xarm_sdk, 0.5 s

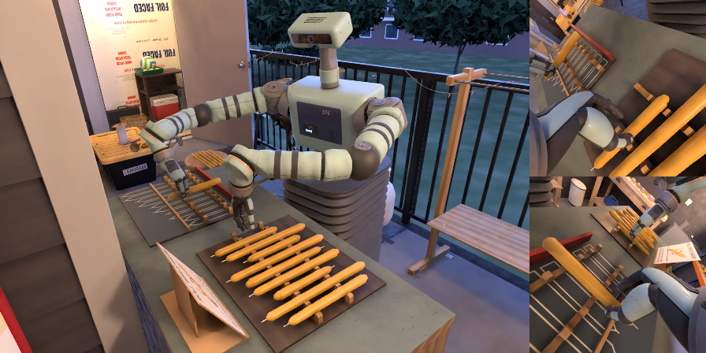R 571 -204 933, -11 -12 -99, 14 98 -13, 15, tips 13 25 104, 18 53 105, 3 53 105. L 556 97 925, 8 40 -91, 18 89 41, 28, tips 13 -19 104, 18 -59 105, 3 -60 105. Base. Camera 1080 711 1468, -63 -64 -44, -70 71 -4
right.set_servo_cartesian([570.9, -203.7, 933.1, -172.4, -5.4, 171.0])
right.set_gripper_position(155)
right.move_thumb(13.1, 25.4, 104.1)
right.move_index(17.6, 52.6, 105.2)
right.move_middle(3.2, 52.7, 104.9)
left.set_servo_cartesian([555.8, 97.1, 925.2, 156.0, -0.2, 168.4])
left.set_gripper_position(292)
left.move_thumb(12.8, -19.2, 104.2)
left.move_index(17.8, -59.4, 104.8)
left.move_middle(3.2, -59.6, 105.2)
base.move(0.0, 0.0, 0.0)

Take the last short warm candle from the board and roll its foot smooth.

right.set_servo_cartesian([572.1, -205.5, 933.1, -172.4, -5.5, 171.0])
right.set_gripper_position(3)
right.move_thumb(15.4, 44.1, 97.2)
right.move_index(17.8, 40.2, 101.1)
right.move_middle(3.5, 46.2, 102.3)
left.set_servo_cartesian([556.5, 94.1, 924.1, 156.0, -0.2, 168.5])
left.set_gripper_position(294)
left.move_thumb(12.9, -19.0, 104.3)
left.move_index(17.8, -59.5, 104.7)
left.move_middle(3.3, -60.0, 105.2)
